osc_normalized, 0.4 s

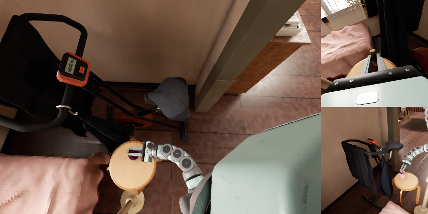R 421 -91 586, 91 12 -40, 9 -99 -8, 18. Base. Camera 229 -55 1509, 6 -36 -93, -99 -17 0

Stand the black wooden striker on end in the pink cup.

[-0.003, 0.000, -0.045, 0.000, 0.006, -0.002, 0.24, 0.000, 0.000, 0.000]
